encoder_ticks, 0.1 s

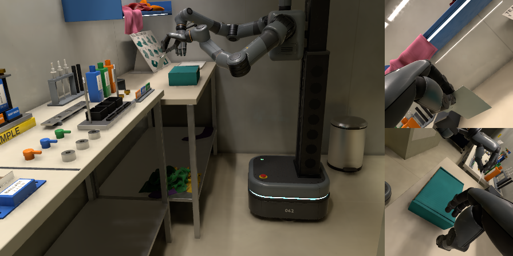R joints 63 44 -31 78 95 -95 -49, 631 -158 950, -1 -6 -100, -1 100 -6, 52, tips 17 12 123, 27 81 125, 6 81 124, -16 81 121. L joints 42 45 -43 113 -6 -67 64, 677 116 999, 65 4 -76, -76 5 -65, 0, tips 16 -38 123, 24 -48 124, 6 -51 125, -12 -44 119. Torso joints 546. Base. Camera 223 1885 1187, 17 -93 -33, -98 -17 -5
2761,2553,1697,2937,3129,964,1493,52,17,12,123,27,81,125,6,81,124,-16,81,121,2522,2556,1559,3335,1984,1289,2778,0,16,-38,123,24,-48,124,6,-51,125,-12,-44,119,546,0,0,2048

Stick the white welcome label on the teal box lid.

2759,2553,1697,2937,3128,965,1492,52,17,13,123,27,81,125,6,81,124,-16,81,121,2575,2471,1497,3327,1939,1168,2794,0,21,-64,111,23,-30,115,6,-42,120,-12,-44,119,547,0,0,2048
